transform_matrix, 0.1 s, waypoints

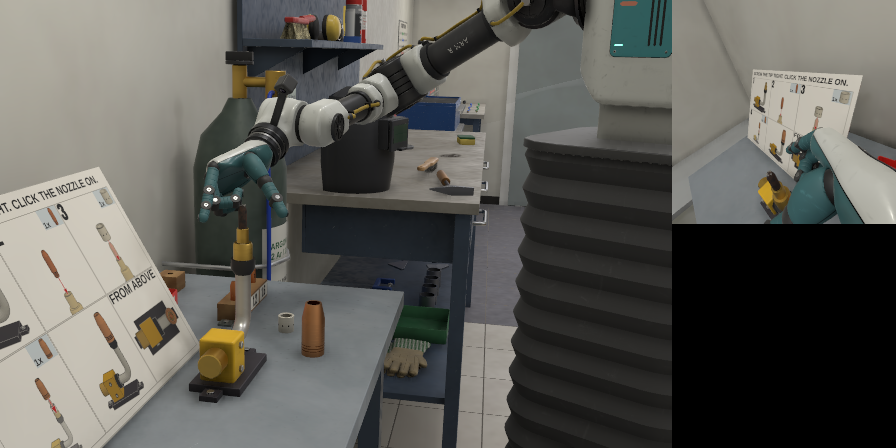R 478 -390 1033, 40 68 -62, 86 -51 0, 67, tips 15 -10 124, 15 102 125, 6 43 75, -10 40 66, -22 39 60. Base. Camera 1182 364 1256, -75 -62 -23, -64 77 2
matrix: 0.318 0.859 0.400 0.478 0.532 -0.511 0.675 -0.390 0.785 -0.002 -0.620 1.033; gripper: 0.067; thumb: 0.015 -0.010 0.124; index: 0.015 0.102 0.125; middle: 0.006 0.043 0.075; ring: -0.010 0.040 0.066; little: -0.022 0.039 0.060
base: 0.000 0.000 0.000

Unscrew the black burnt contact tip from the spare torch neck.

matrix: 0.370 0.831 0.416 0.478 0.545 -0.556 0.627 -0.388 0.752 -0.005 -0.659 1.032; gripper: 0.051; thumb: 0.015 0.004 0.124; index: 0.015 0.092 0.125; middle: 0.006 0.044 0.075; little: -0.021 0.039 0.060
base: 0.000 0.000 0.001
